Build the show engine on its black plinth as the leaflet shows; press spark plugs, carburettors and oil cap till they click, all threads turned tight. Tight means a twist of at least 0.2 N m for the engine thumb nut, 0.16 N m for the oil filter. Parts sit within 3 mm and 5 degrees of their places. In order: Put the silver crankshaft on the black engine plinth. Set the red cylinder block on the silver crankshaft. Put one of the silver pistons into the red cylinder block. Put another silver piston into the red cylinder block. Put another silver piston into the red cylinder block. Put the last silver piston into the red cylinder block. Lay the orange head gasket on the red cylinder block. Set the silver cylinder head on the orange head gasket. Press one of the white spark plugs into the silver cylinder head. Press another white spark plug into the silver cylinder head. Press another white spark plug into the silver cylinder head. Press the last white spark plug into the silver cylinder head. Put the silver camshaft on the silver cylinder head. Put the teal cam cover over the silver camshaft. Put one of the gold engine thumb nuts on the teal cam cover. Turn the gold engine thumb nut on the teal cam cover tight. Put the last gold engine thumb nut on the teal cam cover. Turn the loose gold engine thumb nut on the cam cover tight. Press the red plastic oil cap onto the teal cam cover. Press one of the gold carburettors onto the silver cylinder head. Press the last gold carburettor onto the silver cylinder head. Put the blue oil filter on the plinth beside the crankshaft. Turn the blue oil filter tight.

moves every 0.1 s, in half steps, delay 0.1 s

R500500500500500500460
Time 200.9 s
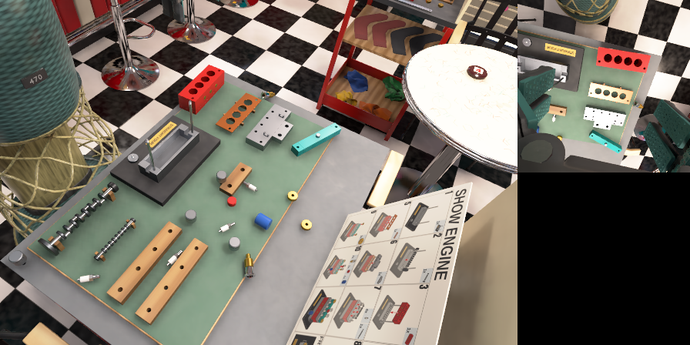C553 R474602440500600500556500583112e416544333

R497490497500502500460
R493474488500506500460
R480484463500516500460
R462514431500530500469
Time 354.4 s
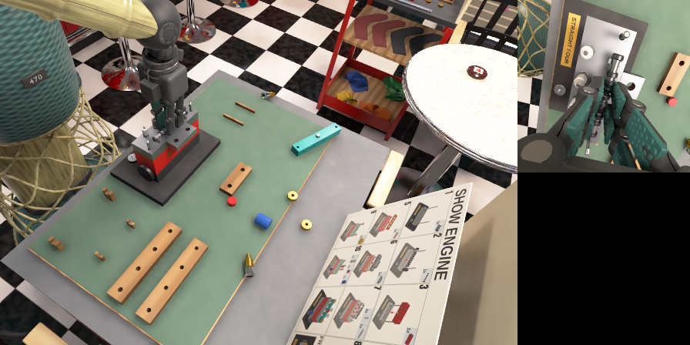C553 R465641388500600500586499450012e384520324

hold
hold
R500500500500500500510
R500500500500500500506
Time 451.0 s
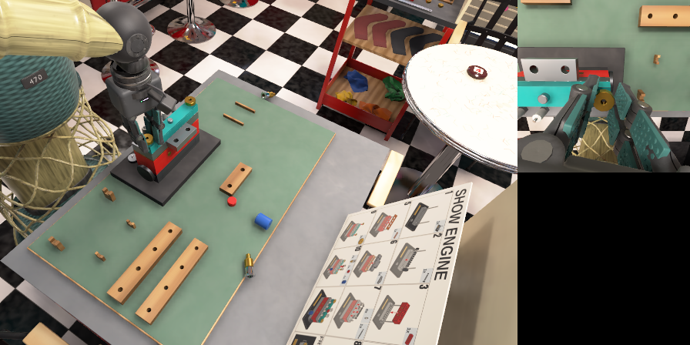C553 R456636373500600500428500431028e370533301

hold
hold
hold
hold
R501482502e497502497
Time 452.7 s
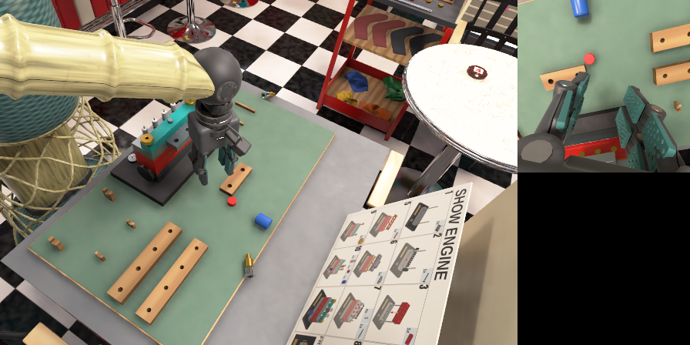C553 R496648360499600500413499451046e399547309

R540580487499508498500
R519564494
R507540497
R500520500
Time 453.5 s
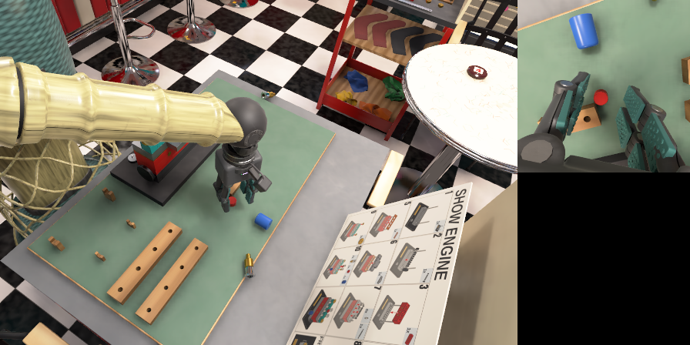C553 R503665358499600499411499455046e406555310

R499524498499502498500
R499532498
R500532500
R501526502
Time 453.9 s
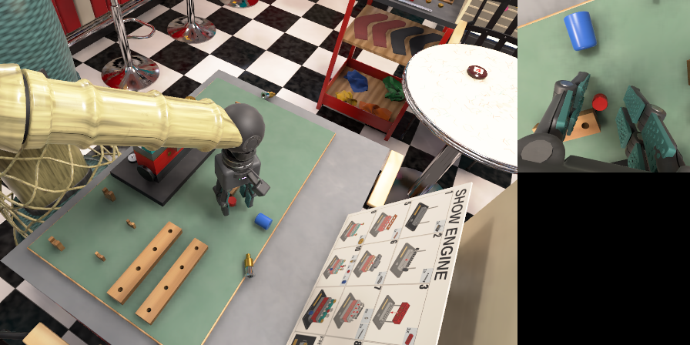C553 R503670358500600499410500456046e407557309

R500518500
hold
hold
R500498500500500500460
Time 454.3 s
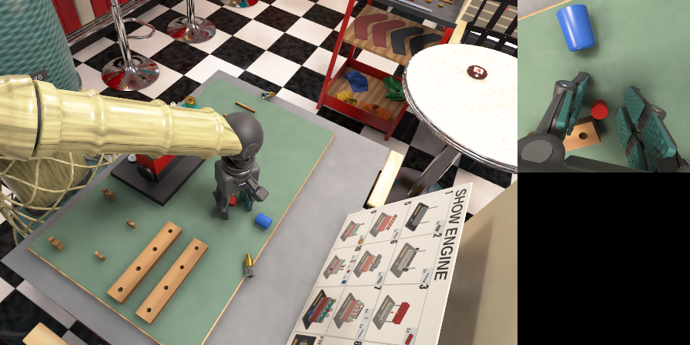C553 R503673358500600499410500456046e408558309

R501500502500500500460
R501500502500500500460
R500500500500500500477
hold
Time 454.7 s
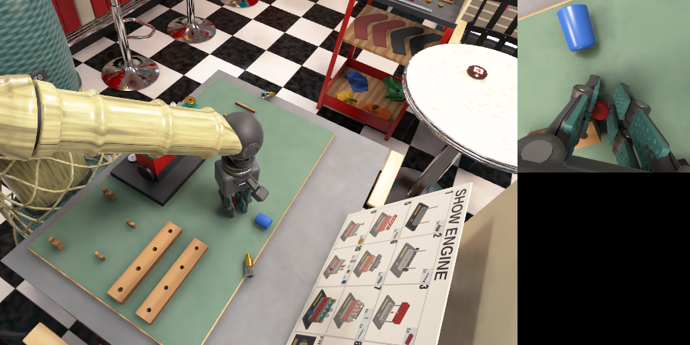C553 R503673358500600499410500456021e408558310

hold
hold
R500484500
R500464500
R497442503
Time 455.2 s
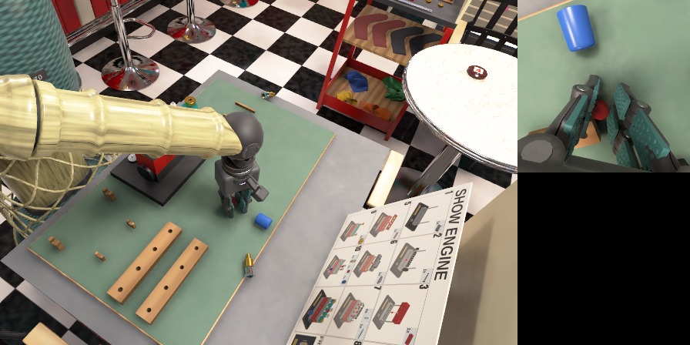C553 R503671358500600499410500456021e407557309

R490428508
R476418521500498500500
R458414533
R441422545500496500500
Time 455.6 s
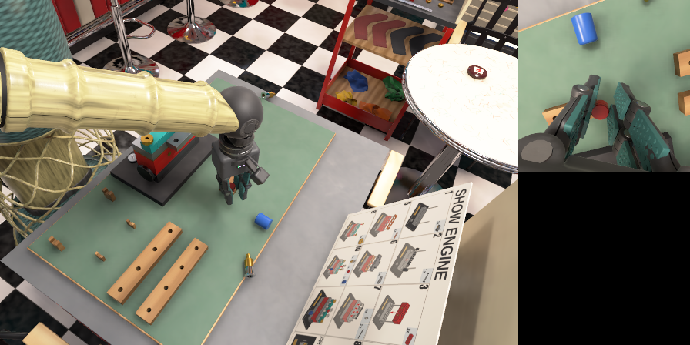C553 R500655360501600499410500455021e400547310

R429432554501494502500
R426438557501494502500
R426438557501494502500
R425440558501496502500e456458503
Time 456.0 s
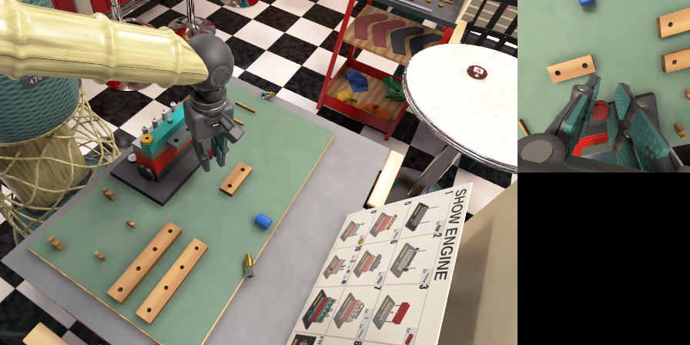C553 R485640372502600499412501452021e389535311

R425442558501496502500e458462504
R433458552499496503500
R442476544501496502500
R464500528
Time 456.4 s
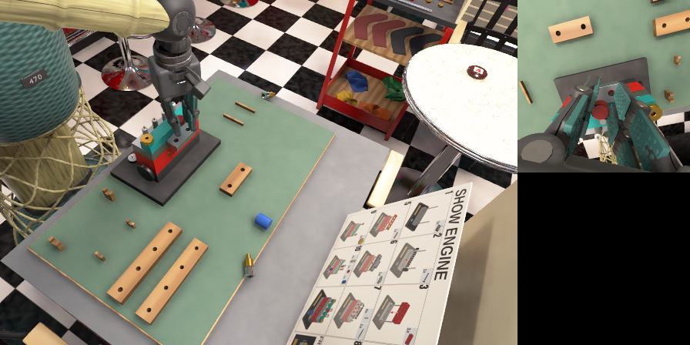C553 R470630383501600498414500449021e381527313

R485516511501498502500
R499518503
R501508502
hold
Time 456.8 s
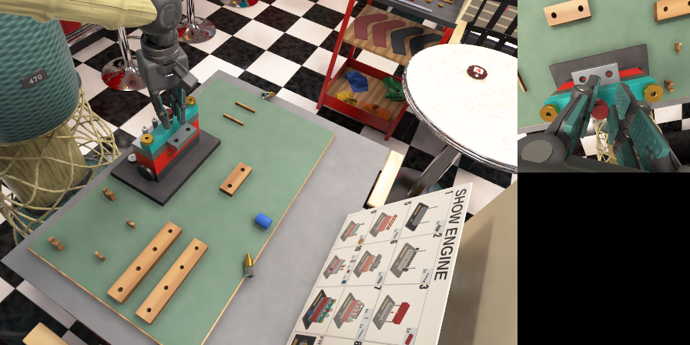C553 R467632385500600499414500448021e382528313

hold
R500504500499500498500
R503506501497500497500
R501510502497500497500
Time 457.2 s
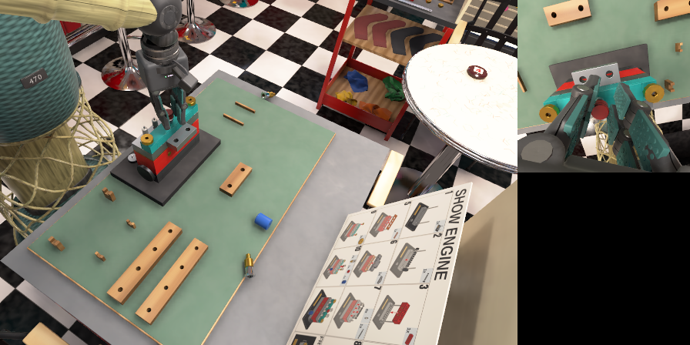C553 R467632385501600498414500448021e382527314

R500512500
R500514500
R500512500
hold
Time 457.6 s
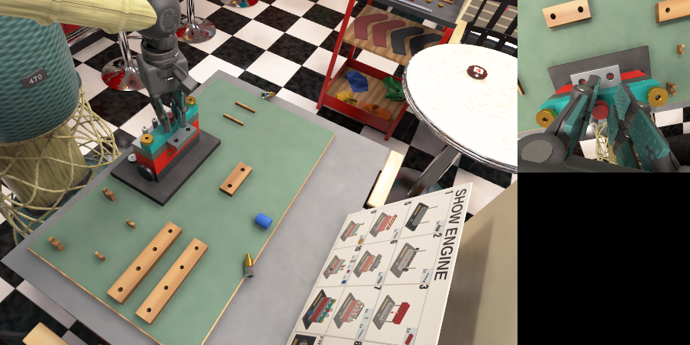C553 R467635385502600497414501448021e383527314

R500502500
hold
hold
R501504502
R501508502
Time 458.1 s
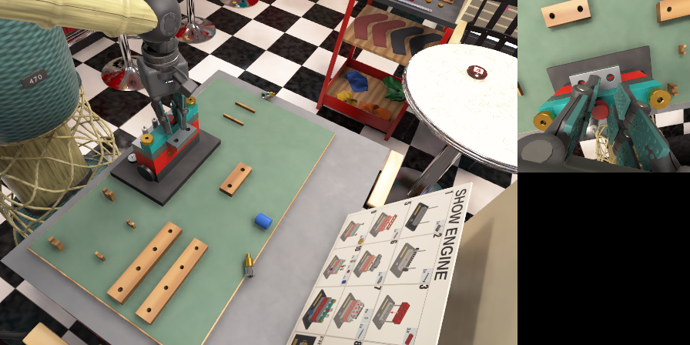C553 R467636385502600497414501448021e383527314

R500510500
R500514500
hold
hold
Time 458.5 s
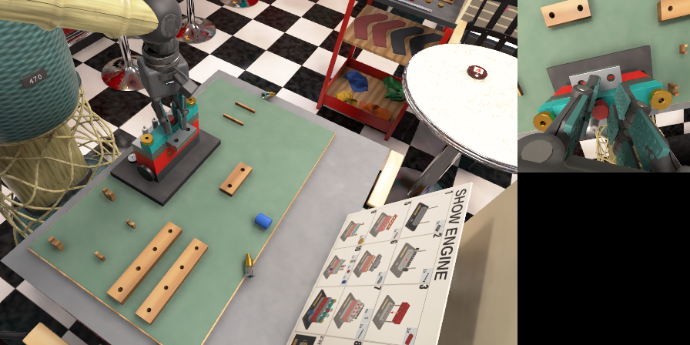C553 R467636385502600498414501448021e383528314

R500508500
R498504501
R498500501
R498496501
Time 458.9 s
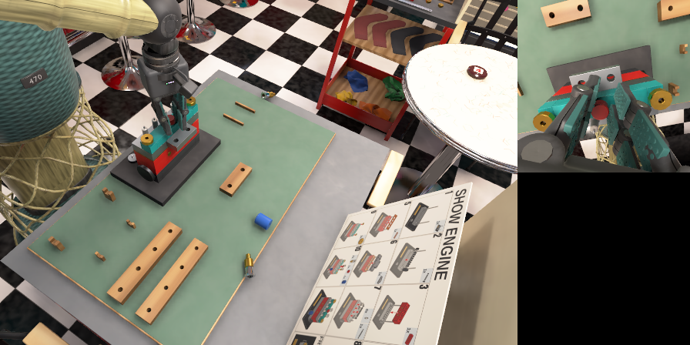C553 R467636385502600498414501448021e383528314

R498494501
hold
hold
R500496500
R500498500500500500510
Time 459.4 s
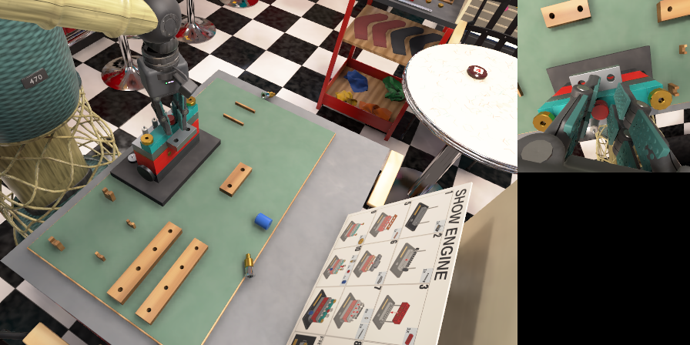C553 R467636385502600497414501448021e383527314

R500500500500500500508
R498500501
hold
hold
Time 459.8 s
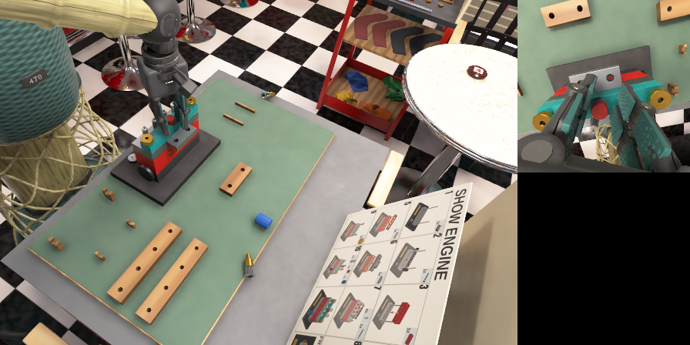C553 R467636385502600497414501448029e383527314

hold
R501482502
R503462503
R511438515498490496500
R524428531498478490518
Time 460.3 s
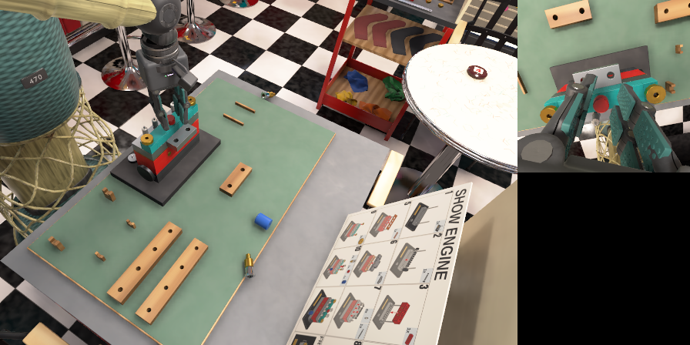C553 R468628387504600497416501446029e381525315

R547456560497462482500
R565494583494446476500
R575520596494440474500
R576526598495438472500
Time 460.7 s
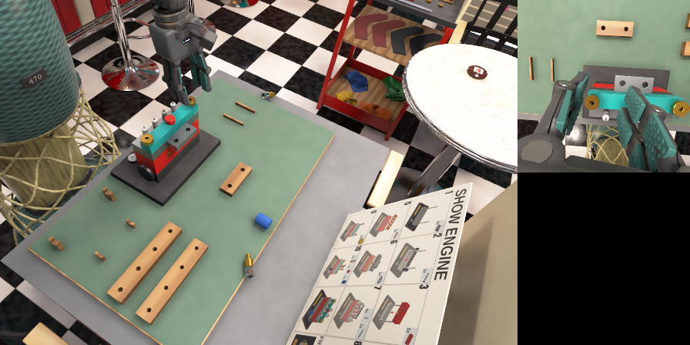C553 R480624403520598498441510420047e390525322

R573526597497436471500
R573524595497436471500
R575526596497438471500
R576526598497438471500
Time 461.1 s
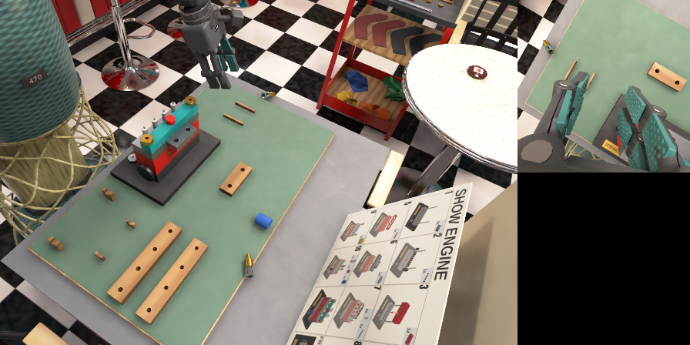C553 R496629423538592508486514402047e404532330

R574526599497436471500
R573526597497436471500
R570534594498438470500
R567542593498440470500
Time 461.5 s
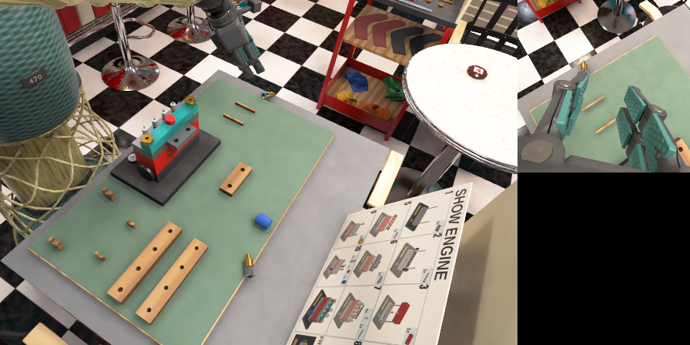C553 R512635444548584525534509406047e419545336

R560562581498448475500
R549584564498458479500
R530596541498472486500
R514594522501486491500
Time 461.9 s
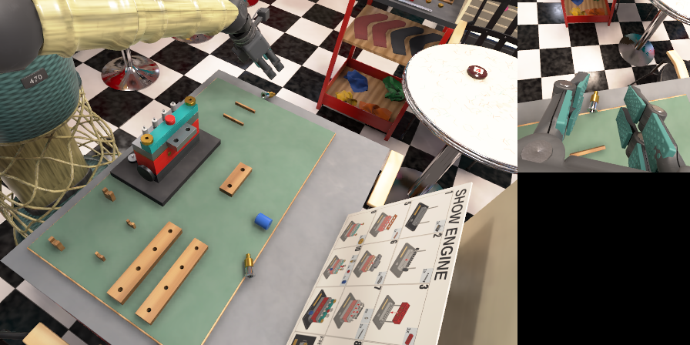C553 R522651458549578538562500421047e432562342

R504570509
R501546502
R500522500
hold
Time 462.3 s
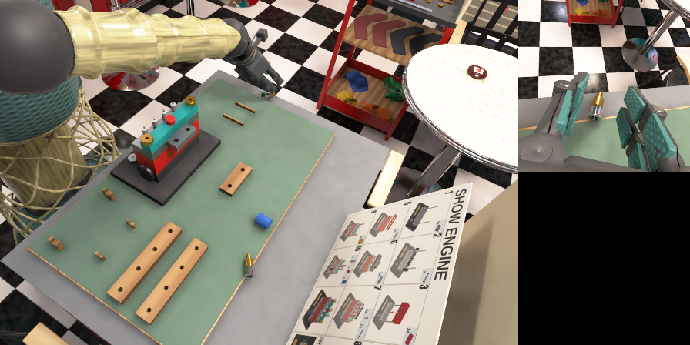C553 R523662459550577540563500422047e435567343

hold
hold
R500512500494502507500
R501526502490506513500
R502534504491506510500
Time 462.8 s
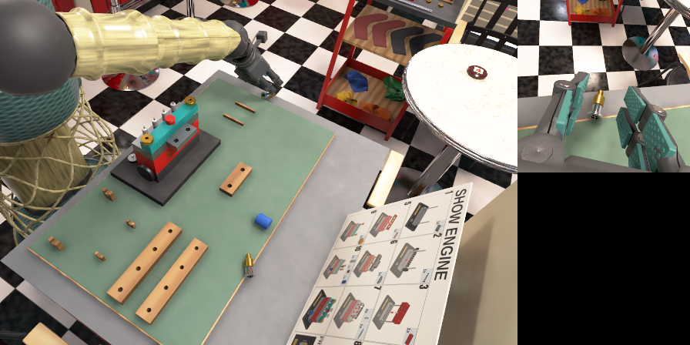C553 R523664459548580537562499422047e436568346

R501534502
R500524500
R500516500
hold
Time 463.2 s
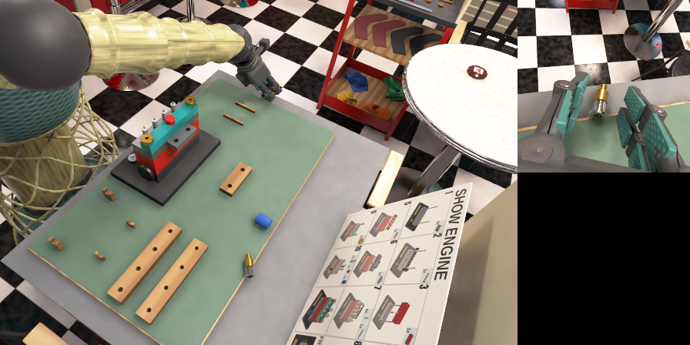C553 R523670459546582534561499420047e438570348

hold
hold
R498500501500500500460
R498500501500500500460
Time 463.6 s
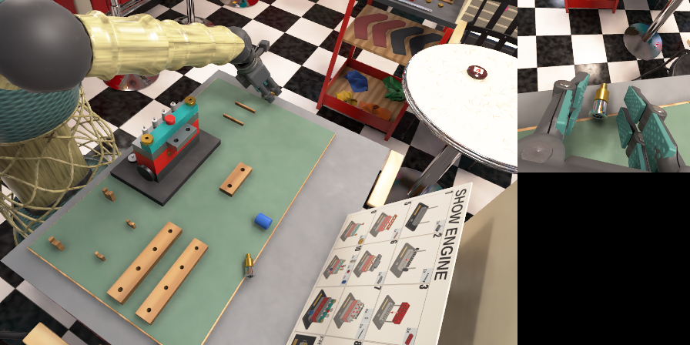C553 R523671460546582534561499420046e438570348

R500500500500500500460
R500500500500500500471
R500500500
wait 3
R500482500
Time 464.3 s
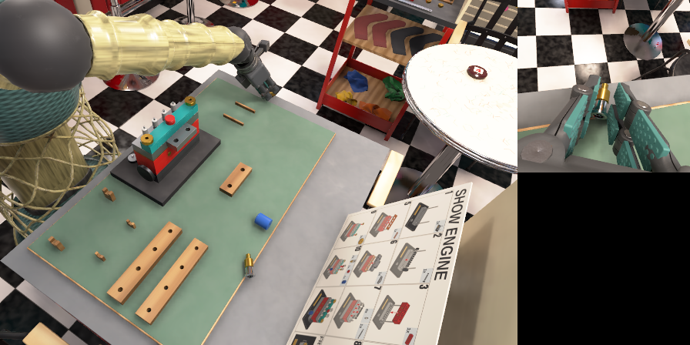C553 R523671460546582534561499420021e438570348

R497460497499500503500
R485438476497506512500
R472428453492510523500
R457430429488516533500
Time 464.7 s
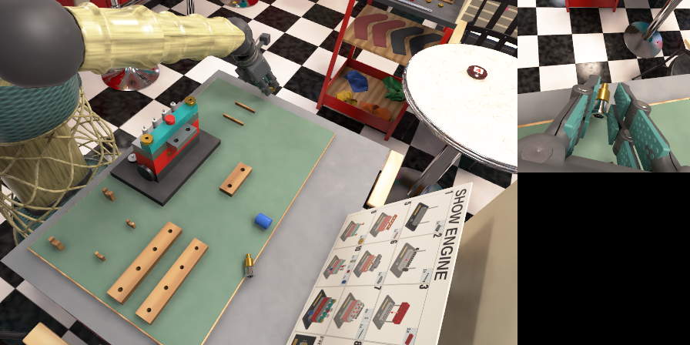C553 R521661456542585531558501419021e434564344

R447440416485518541500
R444446409484520546500
R443448407485522547500
R441446407485522547500
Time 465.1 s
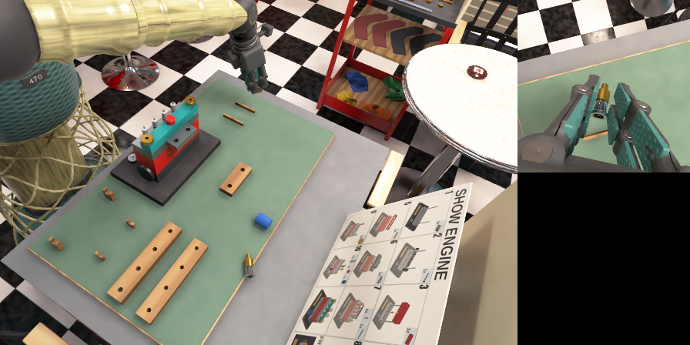C553 R510649438519597518545508411021e426558335

R441446407483520548500
R441446407483520548500
R441446407483520546500
R443446407483522546500
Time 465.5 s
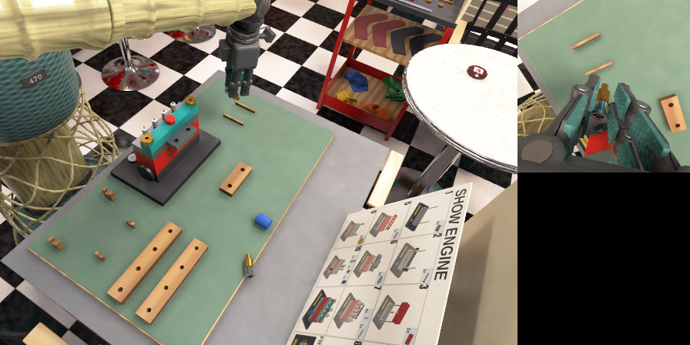C553 R497637418488599507527510404021e420553330

R443446407483522548500
R443448405482522549500
R444460409483520546500
R458500431487514536500
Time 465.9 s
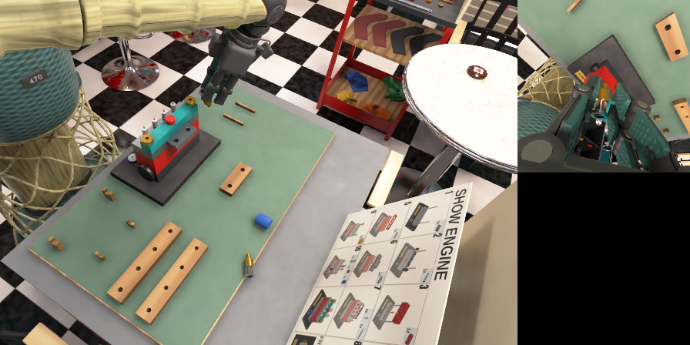C553 R485626398456590500509505400021e415549325

R472540455491510525500
R486550478
R497536493
R498516501498500501500
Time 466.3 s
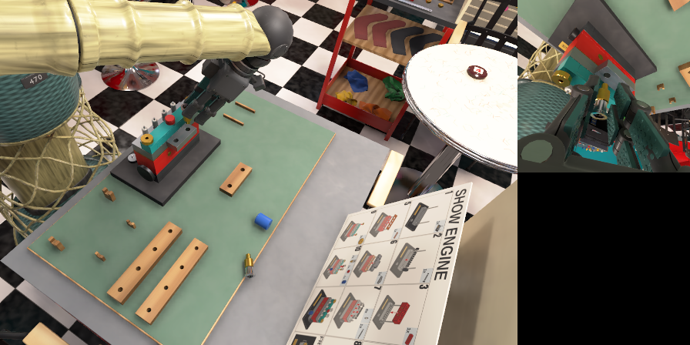C553 R480633389443582499502501400021e417554323

R498506501
hold
hold
R498504501502500499500
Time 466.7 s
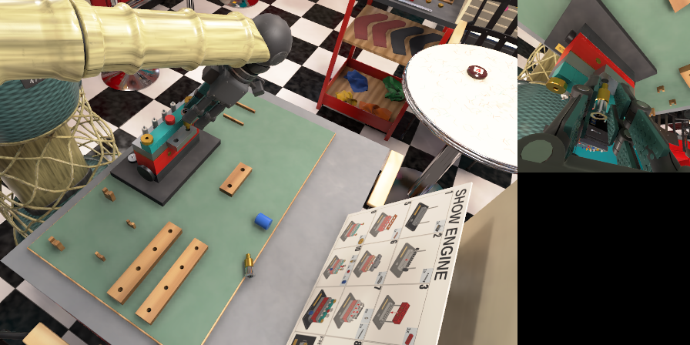C553 R480634389443582499502500400021e417554323

R499508503504500498500
R499512503504500498500
R500514500
R500514500
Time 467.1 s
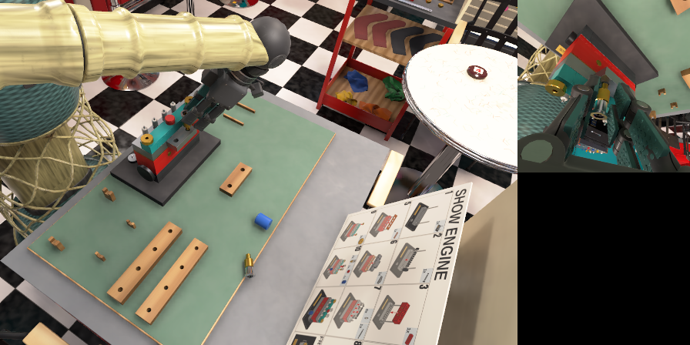C553 R480636389443582501502502400021e417556322

R500512500
R500508500
hold
hold
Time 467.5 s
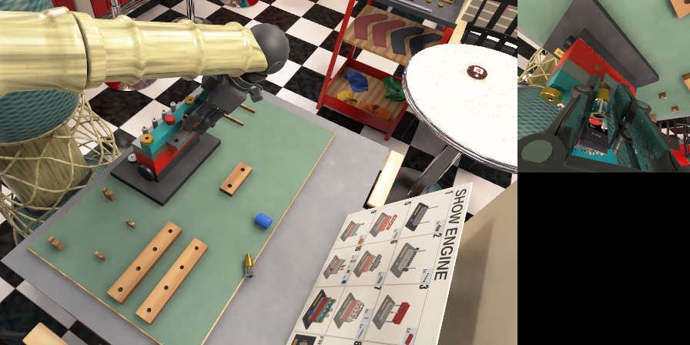C553 R480638389443582501502502400021e417556322

R501504502
R501510502
R500514500
R500514500
R500514500
